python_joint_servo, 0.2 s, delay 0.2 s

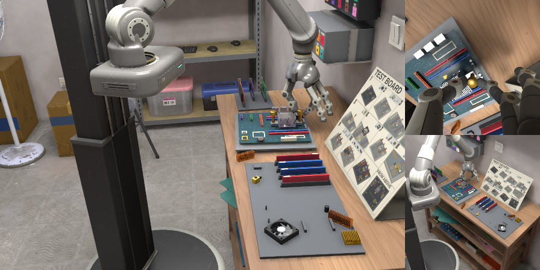R joints -52 50 -25 100 22 43 15, 527 302 92, 0 0 -100, 95 -31 0, 16, tips 0 -21 175, 30 96 176, 0 18 178, -30 98 175. Torso joints 879. Base. Camera 713 -1104 717, -33 83 -46, 94 34 -7
arm.servo_j([-0.909, 0.878, -0.437, 1.753, 0.389, 0.745, 0.253])
arm.gripper.move(0.016)
arm.move_thumb(0.000, -0.021, 0.175)
arm.move_index(0.030, 0.096, 0.176)
arm.move_middle(0.000, 0.018, 0.178)
arm.move_ring(-0.030, 0.098, 0.175)
torso.move(0.879)
base.move(0.000, 0.000, 0.000)

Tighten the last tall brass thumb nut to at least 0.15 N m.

arm.servo_j([-0.901, 0.869, -0.426, 1.753, 0.360, 0.749, 0.210])
arm.gripper.move(0.019)
arm.move_thumb(0.000, -0.024, 0.176)
arm.move_middle(0.000, 0.021, 0.178)
arm.move_ring(-0.030, 0.098, 0.176)
